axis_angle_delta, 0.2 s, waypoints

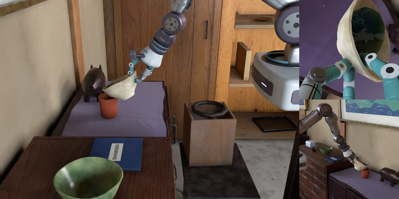R 494 -132 155, 51 -16 -84, 15 -95 27, 4, tips 0 -3 123, 15 9 124, -6 3 122. Camera 432 878 516, 2 -92 -39, -100 -2 -1

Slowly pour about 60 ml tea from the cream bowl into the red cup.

position: 0.0 0.0 0.1; rotation: -0.40 0.92 -0.01 0.1; gripper: 0.0; thumb: 0.0 0.9 -0.5; index: -1.5 -0.8 -0.9; middle: 1.2 -0.7 -0.8
